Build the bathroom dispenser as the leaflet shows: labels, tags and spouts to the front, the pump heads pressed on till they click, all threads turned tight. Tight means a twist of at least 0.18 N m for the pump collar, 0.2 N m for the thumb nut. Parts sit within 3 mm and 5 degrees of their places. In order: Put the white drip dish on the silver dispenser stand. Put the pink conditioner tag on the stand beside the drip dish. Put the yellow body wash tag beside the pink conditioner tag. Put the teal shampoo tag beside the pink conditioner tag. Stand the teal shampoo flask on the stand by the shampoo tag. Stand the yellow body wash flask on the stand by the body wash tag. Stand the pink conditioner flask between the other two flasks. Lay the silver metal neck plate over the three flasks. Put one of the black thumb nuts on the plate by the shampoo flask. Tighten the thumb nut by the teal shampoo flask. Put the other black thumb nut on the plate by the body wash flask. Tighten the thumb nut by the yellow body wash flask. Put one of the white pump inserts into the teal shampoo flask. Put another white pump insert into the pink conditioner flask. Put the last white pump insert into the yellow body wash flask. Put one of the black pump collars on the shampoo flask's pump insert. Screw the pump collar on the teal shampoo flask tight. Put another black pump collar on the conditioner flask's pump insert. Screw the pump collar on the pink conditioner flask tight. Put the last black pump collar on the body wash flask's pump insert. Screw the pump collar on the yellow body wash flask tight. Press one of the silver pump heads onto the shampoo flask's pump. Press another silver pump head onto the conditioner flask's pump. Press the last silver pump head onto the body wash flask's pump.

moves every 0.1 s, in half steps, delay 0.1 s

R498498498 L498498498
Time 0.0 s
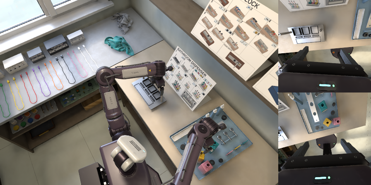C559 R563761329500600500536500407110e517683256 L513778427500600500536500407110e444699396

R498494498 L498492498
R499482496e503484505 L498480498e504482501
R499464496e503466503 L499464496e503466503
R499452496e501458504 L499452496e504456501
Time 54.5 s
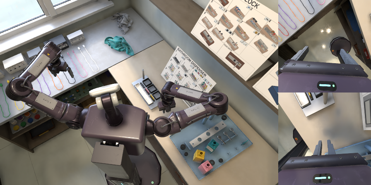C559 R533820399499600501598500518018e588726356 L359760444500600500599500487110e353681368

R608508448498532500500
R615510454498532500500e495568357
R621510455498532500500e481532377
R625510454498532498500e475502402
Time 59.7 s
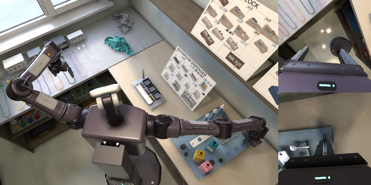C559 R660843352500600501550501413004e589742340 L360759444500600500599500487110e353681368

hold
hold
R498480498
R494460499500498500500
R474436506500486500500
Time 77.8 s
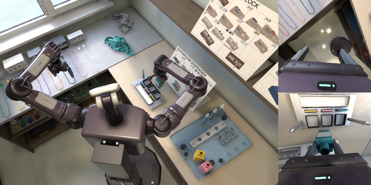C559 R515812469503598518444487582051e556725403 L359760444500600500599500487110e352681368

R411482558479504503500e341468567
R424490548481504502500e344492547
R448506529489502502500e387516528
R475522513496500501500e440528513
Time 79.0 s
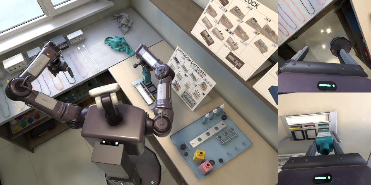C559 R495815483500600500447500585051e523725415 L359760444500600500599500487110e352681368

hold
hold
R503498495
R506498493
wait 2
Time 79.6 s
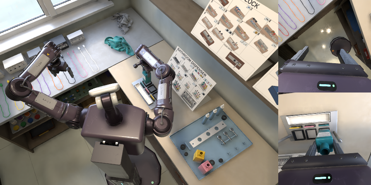C559 R496815482500600500447500585051e524725415 L359760444500600500599500487110e352681368

hold
hold
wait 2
R503508497500502500500
R503516497
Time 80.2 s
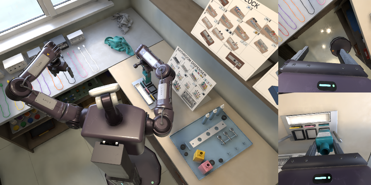C559 R496816482500600500448500585051e523726415 L359760444500600500599500487110e352681368

R503516497
R503512497
R503508495
R503504495
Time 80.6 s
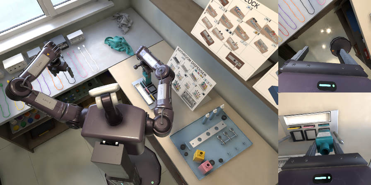C559 R496819482500600500448500585051e523728416 L359760444500600500599500487110e352681368

hold
hold
hold
R501508496
R501516496
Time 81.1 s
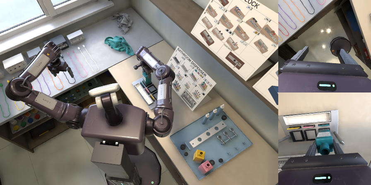C559 R496820482500600500448500585051e523728416 L359760444500600500599500487110e352681368

R503516497
R503512497
R501508496
R501504496
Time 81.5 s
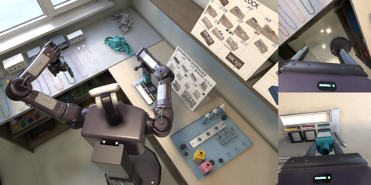C559 R496823483500600500448500585051e522730416 L359760444500600500599500487110e352681368

hold
hold
R503500497500500500511
hold
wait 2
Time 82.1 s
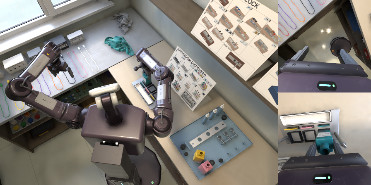C559 R496824483500600500448500585057e522731416 L359760444500600500599500487110e352681368

hold
R501498494
hold
hold
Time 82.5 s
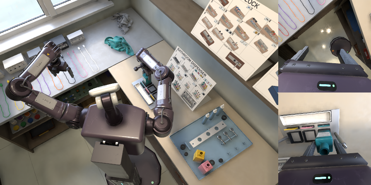C559 R496824482500600500448500585062e522730416 L359760444500600500599500487110e352681368

hold
R501480496
R501460496
R503446497
R503442497
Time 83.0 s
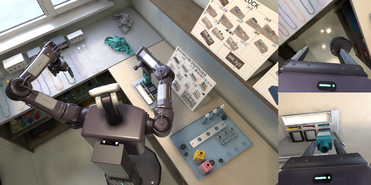C559 R496818482500600500448500585062e523726415 L359760444500600500599500487110e352681368

R503454497
R503472495
R503484497
R501490496
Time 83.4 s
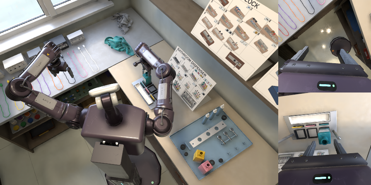C559 R496809482500600500448500585062e524722415 L359760444500600500599500487110e352681368

hold
hold
hold
R503496497 L503494497
R503486497e494486501 L503484497e506482508
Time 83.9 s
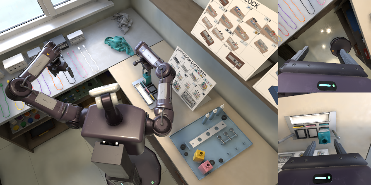C559 R496809482500600500448500585062e524722415 L359760444500600500599500487110e352681368

R503470497e494472501 L502470498e505466507
R503456497e494464501 L503458497e502458509
R503450495e492460500 L501450494e505456507
R501450494e492460500 L501450496e506456508
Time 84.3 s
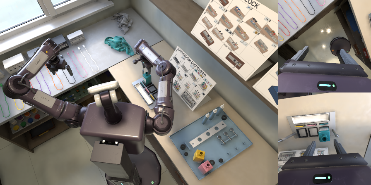C559 R496801483500600500448500585062e524713414 L359752444500600500599500487110e353672368

R501458496e491464502 L502456498e504458509
R503460497e491464502 L502456498e502458509
R503458497e491462502 L503456497e502458509
R501456496e491462502 L503456497e502458509
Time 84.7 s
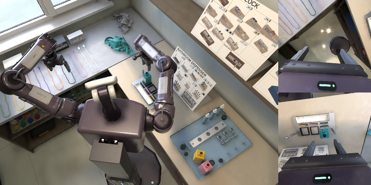C559 R496791483500600500448500585062e524704414 L359742444500600500599500487110e353663368

R501458494e491464502 L503458497e502458509
R503458495e493464503 L501458496e502458509
R503460497e491464502 L501460496e502460509
R501468496e491470502 L503468497e498464510
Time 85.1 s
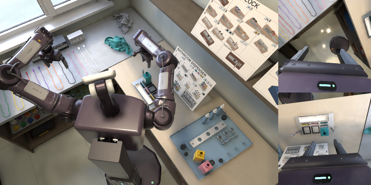C559 R496782482500600500448500585062e524694414 L359733444500600500599500487110e353653368

R501482496e491484502 L503482497e498476510
hold
hold
R503498497
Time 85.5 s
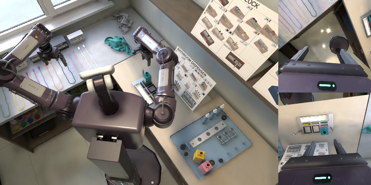C559 R496779482500600500448500585062e524692415 L359730444500600500599500487110e352651368

hold
hold
B501503497
B506511487
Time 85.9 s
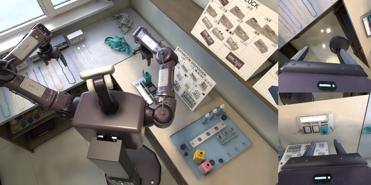C559 R496779482500600500448500585062e523692415 L359730444500600500599500487110e352651368

B513522473
B519532461
B523540453
B526545447
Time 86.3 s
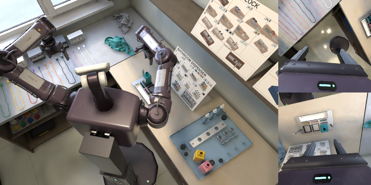C559 R501779487500600500458500591062e520692416 L361730464500600500597500476110e345651390

B527546445
B526544446
B523539452
B518532461
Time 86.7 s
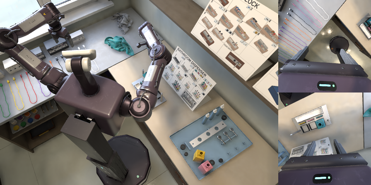C559 R508779492500600500473501596062e516692419 L365730493500600500592499461110e339650421

B513522473
B507511486
hold
hold
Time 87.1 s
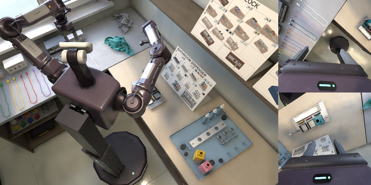C559 R511779494500600500478500598062e516691420 L369730502500600500590500456110e338650431

hold
hold
hold
hold
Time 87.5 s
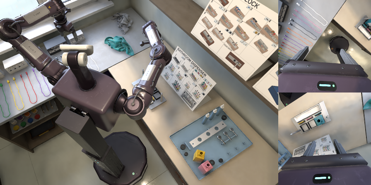C559 R511779493500600500478500598062e515692420 L369730501500600500590500456110e338651432

hold
hold
hold
R502498490500500500506
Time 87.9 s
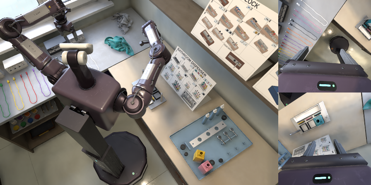C559 R511779493500600500478500598062e515692420 L369730501500600500590500456110e338650431

R507498479
R515496460
R530494429500496500500
R543494399500494500500e588466428
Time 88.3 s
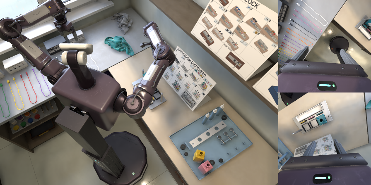C559 R514778485501600499477501597068e526689413 L369730502500600500590500456110e338651432

R549500382502490500500e587468415
R550508376500484502500e580482407
R550516376498480502500
R548520379498476500500
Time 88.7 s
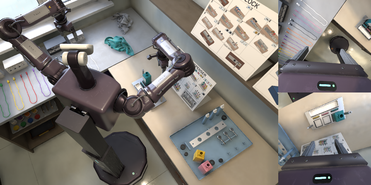C559 R525780458500600500466500594068e544684391 L369729501500600500590500456110e338651431

R548524379500474500500
R550522380500476502500
R552522378498476500500
R552522376498476500500
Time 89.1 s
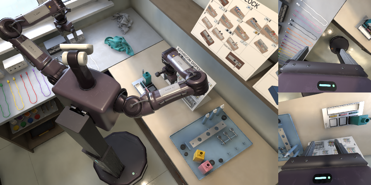C559 R536785432500600500449500586068e555688365 L369730501500600500590500456110e338651432

R550522378500476500500
R548522379500476500500
R547524381500476500500e491574369
R549524382500476500500
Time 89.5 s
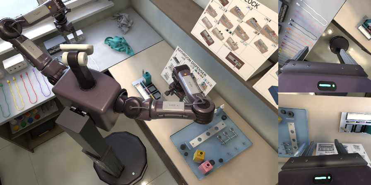C559 R546790405500600501433499575068e555701334 L369730501500600500590500456110e338651432

R550524378498476500500
R550522380498476500500e446532392 Le503500505
R548522378498476500500e443500405
R553522373498474498500e440474413
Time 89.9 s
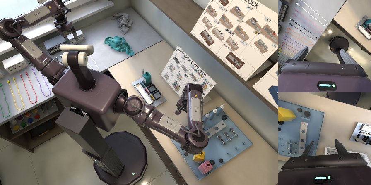C559 R557796378499600500421499561068e543709309 L369730501500600500590500456110e338651432

R552520378500476498500e442462432 Le501500504
R549522382500476500500
R550522380500476500500
R549522384500476498500 L498500500
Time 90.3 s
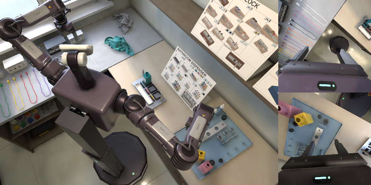C559 R568801351499600500411499545068e530702295 L369730501500600500590500456110e338651432

R546520387500476498500
R539520398500478500500e479492485
R527524426500484500500
R515528458500492498500
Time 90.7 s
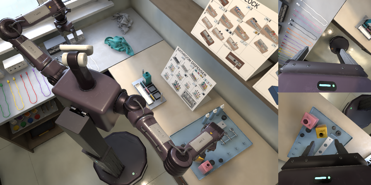C559 R577806329499600501405499531068e525700292 L369730501500600500590500456110e338651432

R506526483
R501520496
R498512500500500500500
R498506500
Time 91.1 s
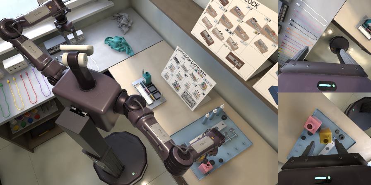C559 R578811327500600501404500529068e526700293 L369730501500600500590500456110e338651432

hold
hold
hold
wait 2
R496498501
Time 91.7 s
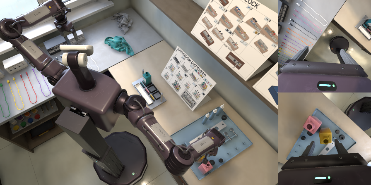C559 R578811327500600501404500530068e526700293 L369730501500600500590500456110e338651432

R495498503
R496498501
hold
hold
hold
